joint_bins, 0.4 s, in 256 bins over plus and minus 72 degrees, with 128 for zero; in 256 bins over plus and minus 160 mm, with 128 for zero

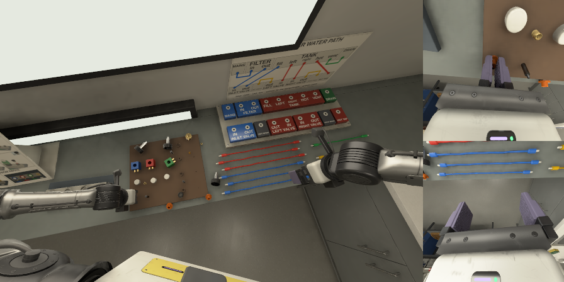R joints -47 138 19 135 84 -38 45, 370 -269 261, 7 5 -100, 52 -85 -1, 94. L joints 9 79 -76 133 28 -58 91, 160 352 34, 0 0 -100, 34 -94 0, 9. Torso joints 543. Base. Head 12 69. Camera 215 12 766, 36 8 -93, 21 -98 0

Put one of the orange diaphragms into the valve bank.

128 128 128 128 128 128 128 255 127 152 130 134 137 145 121 24 128 128 128 128 128 128
